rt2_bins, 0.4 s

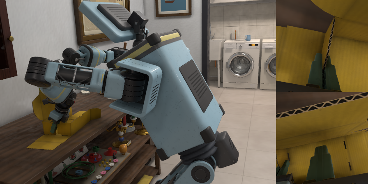R 609 -31 988, 42 4 -91, 13 -99 2, 0. L 565 117 830, 47 5 -88, 9 -100 0, 2. Base. Camera -366 1176 1344, 39 -89 -25, -92 -39 -5

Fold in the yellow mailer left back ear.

0 147 131 128 128 128 128 255 128 128 128 128 128 128 255 128 128 128
